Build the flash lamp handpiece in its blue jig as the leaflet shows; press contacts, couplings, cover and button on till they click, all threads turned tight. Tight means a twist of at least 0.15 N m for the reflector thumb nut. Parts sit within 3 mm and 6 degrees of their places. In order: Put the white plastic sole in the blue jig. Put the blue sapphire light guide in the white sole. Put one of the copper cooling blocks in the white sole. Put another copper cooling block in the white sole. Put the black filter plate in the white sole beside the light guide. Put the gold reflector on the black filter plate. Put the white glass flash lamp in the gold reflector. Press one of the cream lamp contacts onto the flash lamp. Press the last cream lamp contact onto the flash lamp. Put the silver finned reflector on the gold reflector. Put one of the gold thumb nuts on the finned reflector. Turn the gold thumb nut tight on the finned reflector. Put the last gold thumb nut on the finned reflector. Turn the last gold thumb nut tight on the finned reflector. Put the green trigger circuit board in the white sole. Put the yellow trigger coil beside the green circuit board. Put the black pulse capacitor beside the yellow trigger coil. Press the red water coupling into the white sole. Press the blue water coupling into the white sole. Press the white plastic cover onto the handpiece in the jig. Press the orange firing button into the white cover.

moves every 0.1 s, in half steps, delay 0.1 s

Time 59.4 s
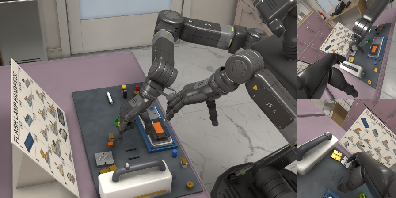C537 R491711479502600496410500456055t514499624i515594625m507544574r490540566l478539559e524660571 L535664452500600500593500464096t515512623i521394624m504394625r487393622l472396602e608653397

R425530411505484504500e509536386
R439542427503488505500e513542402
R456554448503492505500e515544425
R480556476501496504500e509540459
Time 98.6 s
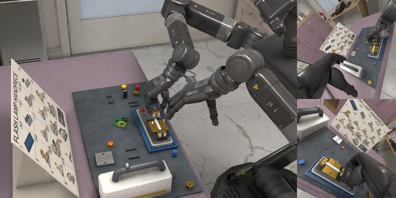C537 R512712517501600501404501471012t515526624i515561625m506545563r490543556l478542551e531651603 L535664453500600500593500464096t515512623i521394624m504394625r487393622l472396602e608653397

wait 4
R502498501
hold
hold
hold
R498500499502502501500
R496504501
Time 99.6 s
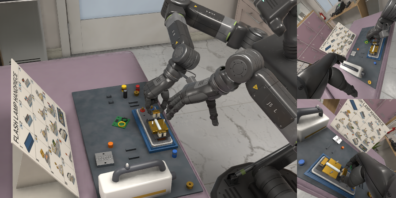C537 R512712517501600501404501471012t515526624i515561625m506545563r490543556l478542551e531651603 L535664453500600500593500464096t515512623i521394624m504394625r487393622l472396602e608653397

R498508499
R502508501
R502508501
R501508502
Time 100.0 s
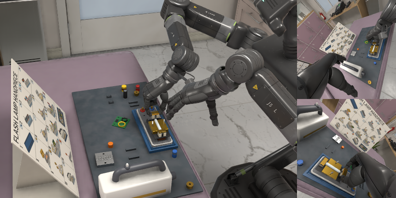C537 R512713517501600502404501472012t515526624i515561625m506545563r490543556l478542551e531652602 L535664453500600500593500464096t515512623i521394624m504394625r487393622l472396602e608653397

R501508502
R502508501
R502508501
R502508501
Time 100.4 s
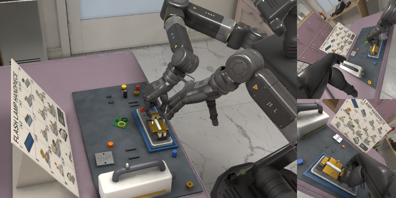C537 R512716517501600502404501472012t515526624i515561625m506545563r490543556l478542551e530653602 L535664453500600500593500464096t515512623i521394624m504394625r487393622l472396602e608653397

R501508502
R501506502
hold
R502500501
